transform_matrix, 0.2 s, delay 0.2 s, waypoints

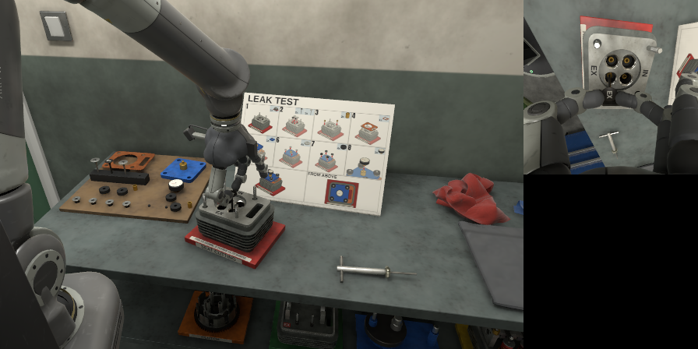R 379 -316 148, 10 -4 -99, 81 -58 10, 15, tips 0 -21 158, 30 106 172, 0 17 160, -30 101 173. Base. Camera -328 -270 622, 85 -14 -52, -16 -99 0
matrix: 0.577 0.810 0.099 0.379 0.816 -0.577 -0.036 -0.316 0.028 0.101 -0.994 0.148; gripper: 0.015; thumb: 0.000 -0.021 0.158; index: 0.030 0.106 0.172; middle: 0.000 0.017 0.160; ring: -0.030 0.101 0.173
base: 0.000 0.000 0.000

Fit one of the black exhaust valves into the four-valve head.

matrix: 0.575 0.813 -0.092 0.393 0.816 -0.578 -0.009 -0.318 -0.060 -0.070 -0.996 0.145; gripper: 0.001; thumb: 0.000 -0.019 0.156; index: 0.030 0.112 0.167; middle: 0.000 0.012 0.158
base: 0.000 0.000 0.001
